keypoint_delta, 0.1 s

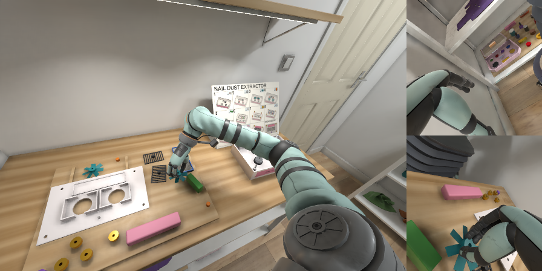R -37 453 331, 0 100 -1, -63 -1 -78, 13, tips 13 25 104, 17 49 105, 4 51 105. L -256 856 -303, 0 100 0, 59 0 -80, 81, tips 13 10 103, 18 -89 104, 3 -89 105. Base. Head -37 31. Camera 1325, 7 63 77, 99 -11 0

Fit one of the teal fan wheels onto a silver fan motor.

R538497527495500490506500515t501516495i500490497m500494497 L500500500 B500500500 E500500
